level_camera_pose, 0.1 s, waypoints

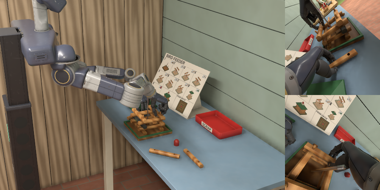R 96 919 1864, 0 100 1, 91 0 42, 17, tips 15 30 124, 24 62 126, 6 62 125, -10 40 61, -21 40 55. L 1 1004 2034, 6 99 -8, -62 10 78, 17, tips 15 -29 124, 24 -61 125, 6 -61 125, -10 -43 56, -22 -41 51. Base. Camera 1021, 0 40 92, 100 -1 0
R524730716500600501591500542017t500500500i500500500m500500500r500500500l500500500 L500751759506599492438510578017t500500500i500500500m500500500r500500500l500500500 B500500500

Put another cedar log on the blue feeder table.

R524729716499600502591500542002t502522492i498488496m500490496r500500497l500500498 L500751758506599492438510578002t502480494i498512496m500509496l501501501 B501501500
